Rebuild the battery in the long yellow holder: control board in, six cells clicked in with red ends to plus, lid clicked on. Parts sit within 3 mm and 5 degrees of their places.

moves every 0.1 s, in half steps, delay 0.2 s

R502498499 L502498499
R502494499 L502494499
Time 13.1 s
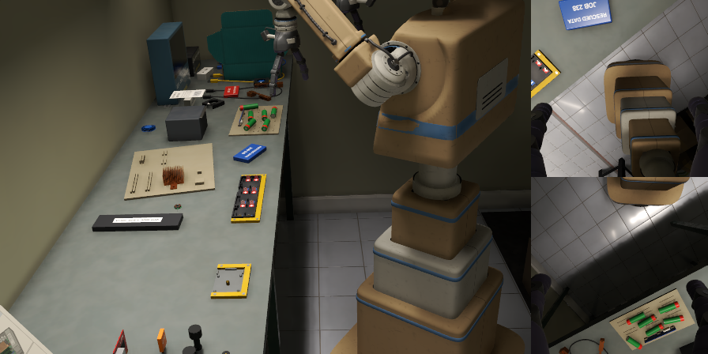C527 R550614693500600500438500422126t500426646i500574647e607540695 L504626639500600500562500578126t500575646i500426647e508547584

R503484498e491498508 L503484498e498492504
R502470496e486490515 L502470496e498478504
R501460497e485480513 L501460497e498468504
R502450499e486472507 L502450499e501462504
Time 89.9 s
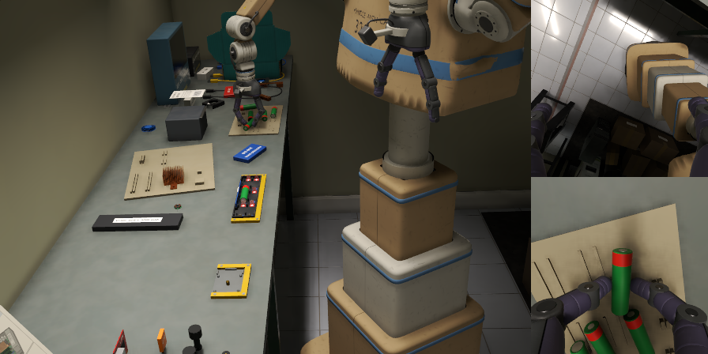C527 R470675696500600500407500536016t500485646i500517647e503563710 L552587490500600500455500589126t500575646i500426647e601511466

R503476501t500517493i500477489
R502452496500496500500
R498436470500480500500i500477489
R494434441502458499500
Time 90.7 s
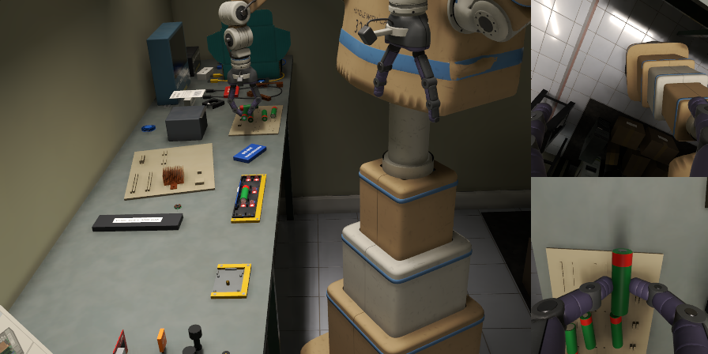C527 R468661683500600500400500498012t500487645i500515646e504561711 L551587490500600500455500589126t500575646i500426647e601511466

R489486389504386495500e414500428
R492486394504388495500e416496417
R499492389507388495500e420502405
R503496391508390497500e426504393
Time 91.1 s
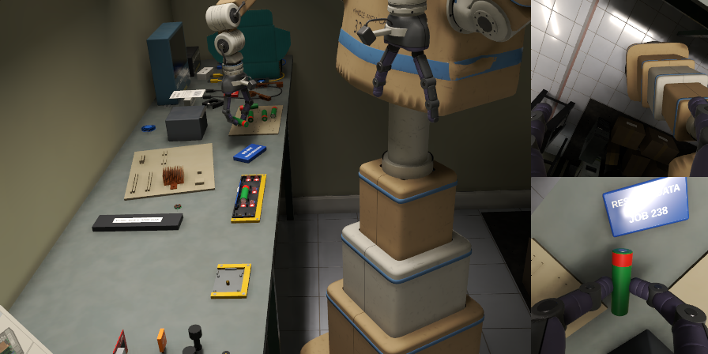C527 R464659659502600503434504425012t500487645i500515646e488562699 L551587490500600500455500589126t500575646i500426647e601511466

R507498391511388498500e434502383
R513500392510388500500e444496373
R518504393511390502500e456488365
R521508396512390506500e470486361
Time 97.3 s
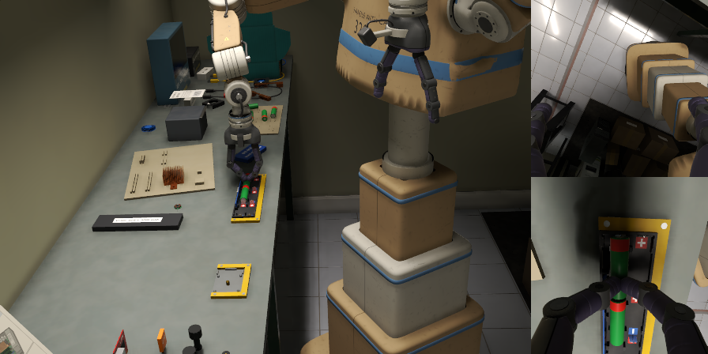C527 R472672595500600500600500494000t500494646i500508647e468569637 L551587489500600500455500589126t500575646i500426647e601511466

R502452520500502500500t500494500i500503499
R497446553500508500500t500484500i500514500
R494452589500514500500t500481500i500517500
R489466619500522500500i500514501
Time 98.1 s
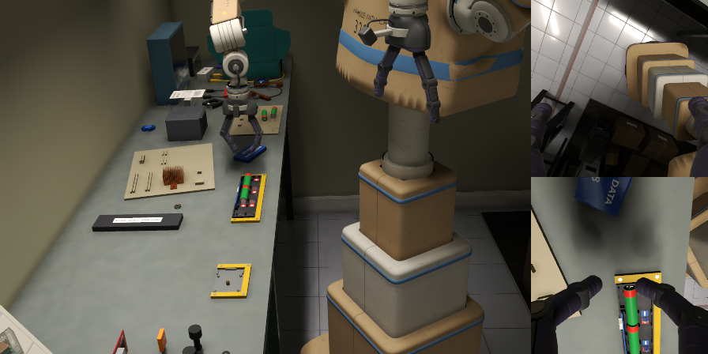C527 R469661619499600500598501479032t500475646i500524647e468561664 L551587489500600500455500589126t500575646i500426647e601511466

R491490632500542500500
R496492632502542499500
R497494633502544499500
R497496633501544502500
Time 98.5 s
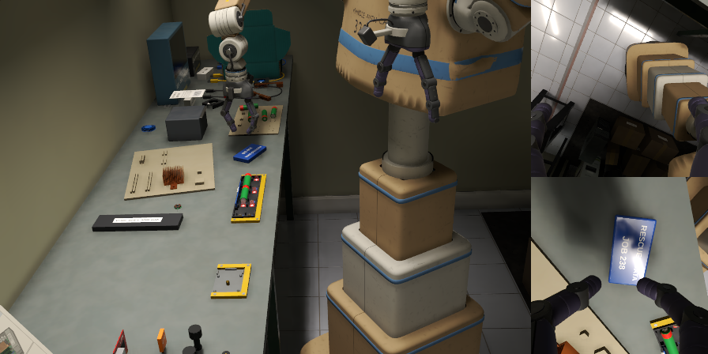C527 R467658647500600499587500451033t500474646i500524647e481559691 L551587490500600500455500589126t500575646i500426647e601511466

R499498632501544502500
R501500635503544501500
R503502631503542501500
R505506630503542501500
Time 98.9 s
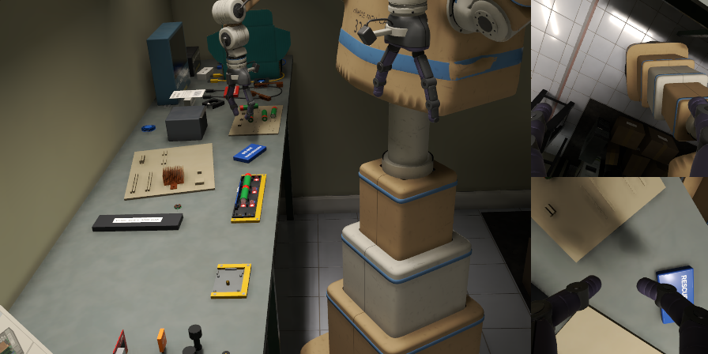C527 R466658676500600499567499426033t500474646i500524647e500561708 L551587490500600500455500589126t500575646i500426647e601511466

R507508631501542502500
R507508634501536502500
R507508631503530501500
R508514625503524501500
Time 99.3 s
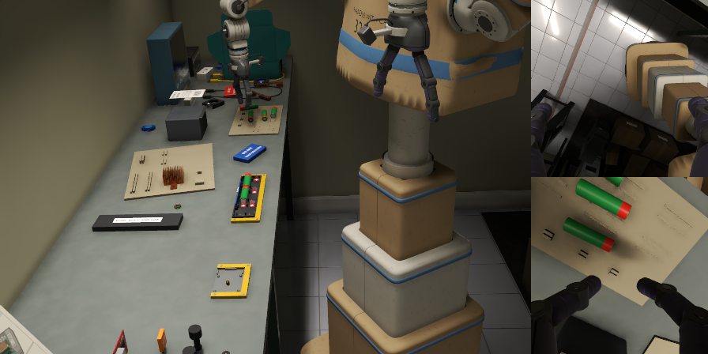C527 R466660704500600499541499409033t500474646i500524647e511562714 L551587490500600500455500589126t500575646i500426647e601511466

R506520608501518502500
R503526575503510501500
R502530545503504501500
R502520518
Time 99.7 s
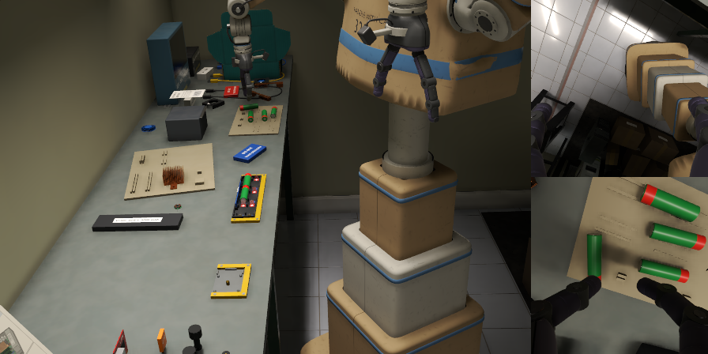C527 R467663731500600499523499403033t500474646i500524647e509562713 L551587490500600500455500589126t500575646i500426647e601511466

R503506505
hold
hold
hold
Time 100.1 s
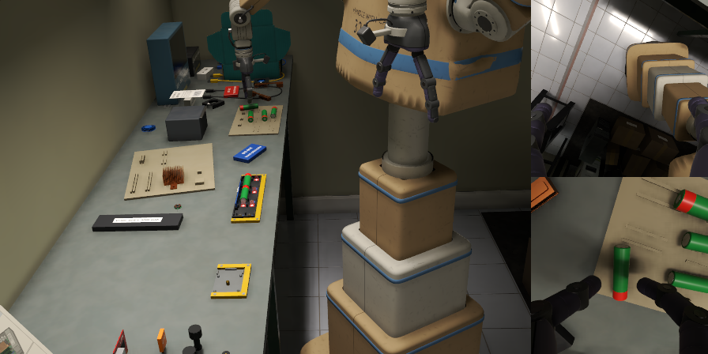C527 R467668737500600500521500402033t500474646i500524647e504564711 L551587490500600500455500589126t500575646i500426647e601511466

hold
R502496496
R501494494
R502494496
hold
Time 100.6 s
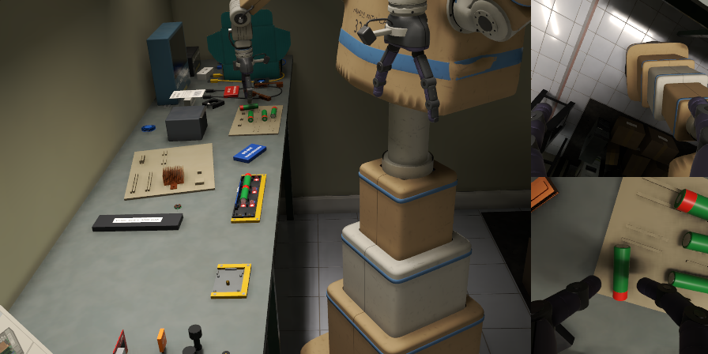C527 R467668737500600500521500402033t500474646i500524647e504564711 L551587490500600500455500589126t500575646i500426647e601511466

hold
hold
R502510499t500505500i500494500
R502522499
R502530499t500505500i500494500
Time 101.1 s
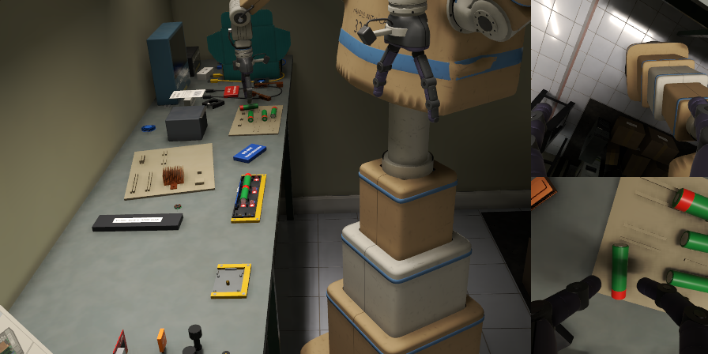C527 R467668737500600500521500402033t500474646i500524647e505563711 L551587490500600500455500589126t500575646i500426647e601511466

R502530499t500505500i500494500
R504520499t500505500i500494500
R504506499t500505500i500494500
Rt500505500i500499500
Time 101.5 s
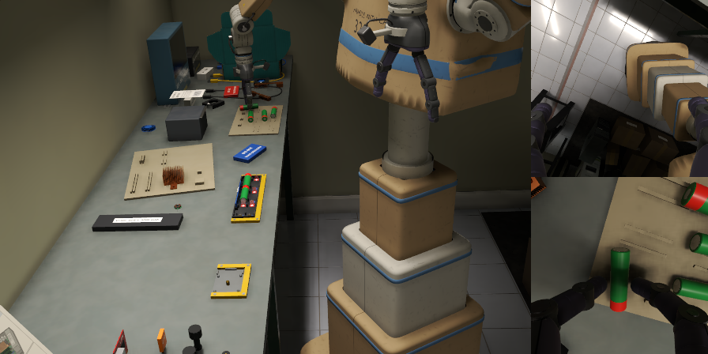C527 R467674737500600500521500402020t500481646i500518647e500566708 L551587490500600500455500589126t500575646i500426647e601511466

Rt500506498i500490496
Rt500512494i500481491
R502494499t500516492i500473487
R502472499i500474487
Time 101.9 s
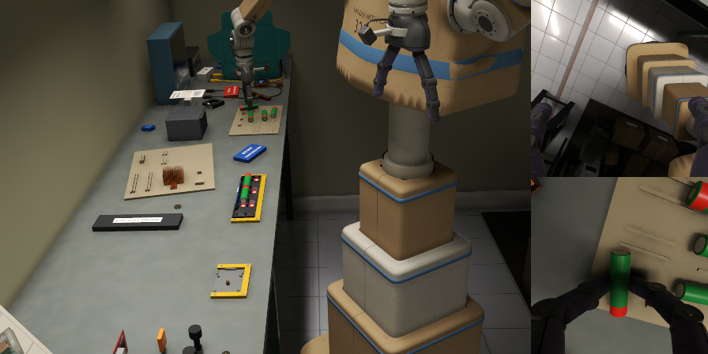C527 R467676737500600500521500402014t500484647i500515647e500566708 L551587490500600500455500589126t500575646i500426647e601511466

R503450493t500516493
R501436463500492500500
R500436430499478498500e544472525
R497450397499462498500
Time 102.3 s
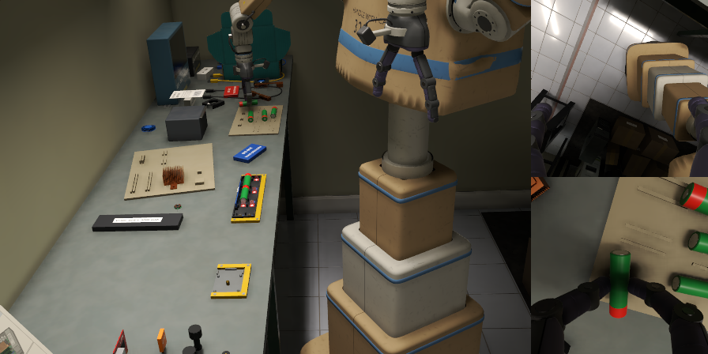C527 R467671736500600500521500402012t500485646i500514646e503564710 L551587490500600500455500589126t500575646i500426647e601511466

R495472380500446500500
R491484368500428500500
R494488371499414498500
R495488370498400497500
